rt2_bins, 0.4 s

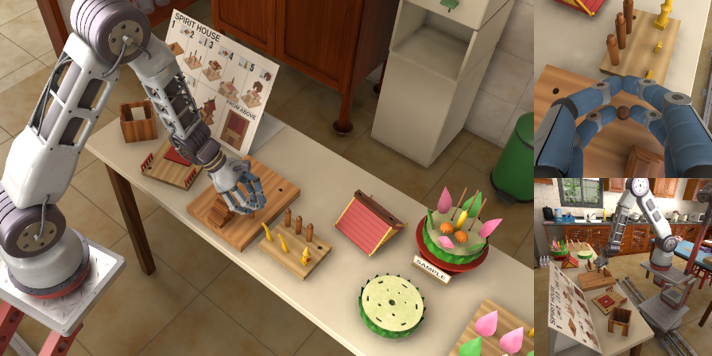R 664 -303 898, 10 -64 -76, -99 -15 -1, 0, tips 18 -7 146, 18 6 146, -18 14 146, -18 -14 146. Base. Camera -48 -718 1997, 56 30 -77, 48 -88 1

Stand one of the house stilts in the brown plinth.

0 128 128 125 128 128 128 251 128 122 129 128 135 129 128 132 128 128 124 128 128 128 128
